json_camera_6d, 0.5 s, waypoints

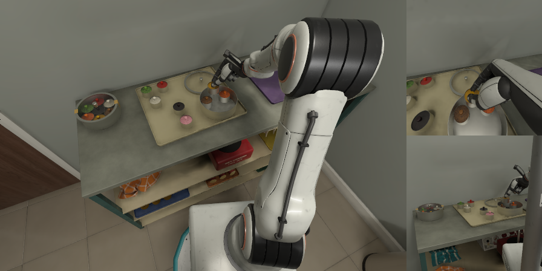R 54 -253 900, -57 41 71, 13 -81 57, 0, tips 22 52 176, 23 82 177, 9 64 90, -15 61 80, -31 59 72. Camera 716, 0 -57 -82
{"arm": {"position": [0.054, -0.253, 0.900], "rotation": [-0.813, -0.416, -0.407, 0.127, -0.810, 0.572], "gripper": 0.000, "thumb": [0.022, 0.052, 0.176], "index": [0.023, 0.082, 0.177], "middle": [0.009, 0.064, 0.090], "ring": [-0.015, 0.061, 0.080], "little": [-0.031, 0.059, 0.072]}}

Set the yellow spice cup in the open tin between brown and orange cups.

{"arm": {"position": [0.053, -0.228, 0.938], "rotation": [-0.813, -0.416, -0.407, 0.128, -0.810, 0.572], "gripper": 0.000, "thumb": [0.024, 0.063, 0.172], "index": [0.025, 0.072, 0.174], "middle": [0.009, 0.064, 0.090], "ring": [-0.014, 0.061, 0.080], "little": [-0.031, 0.059, 0.072]}}
